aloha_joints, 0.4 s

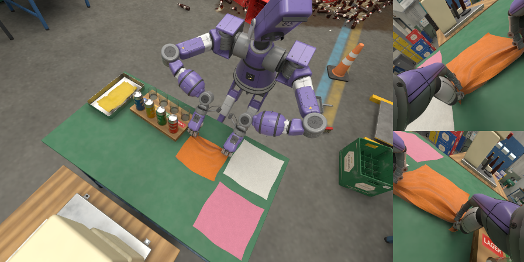R joints 107 42 -110 121 -148 72 -83, 473 -99 24, 0 1 -100, 100 -1 0, 0, tips 17 44 124, 22 58 124, 3 49 126, -13 47 122. L joints 104 42 -107 120 32 -72 93, 474 97 21, 0 0 -100, -100 2 0, 0, tips 18 -42 123, 21 -59 124, 5 -50 127, -13 -50 122. Torso joints 445. Base. Camera 1026 171 1035, -48 -23 -85, -53 85 6
[1.821, 0.736, -1.875, 2.101, 0.552, -1.249, 1.628, 0.00, 0.018, -0.042, 0.123, 0.021, -0.059, 0.124, 0.005, -0.050, 0.127, -0.013, -0.050, 0.122, 1.865, 0.729, -1.916, 2.111, -2.576, 1.252, -1.451, 0.00, 0.017, 0.044, 0.124, 0.022, 0.058, 0.124, 0.003, 0.049, 0.126, -0.013, 0.047, 0.122, 0.445, 0.000, 0.000, 0.000]

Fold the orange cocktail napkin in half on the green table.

[1.851, 0.740, -1.873, 2.108, 0.564, -1.249, 1.628, 0.00, 0.017, -0.057, 0.116, 0.021, -0.052, 0.122, 0.005, -0.041, 0.122, -0.013, -0.050, 0.122, 1.907, 0.726, -1.929, 2.118, -2.558, 1.254, -1.447, 0.00, 0.017, 0.063, 0.115, 0.021, 0.049, 0.121, 0.005, 0.040, 0.121, -0.012, 0.047, 0.122, 0.445, 0.000, 0.000, 0.000]
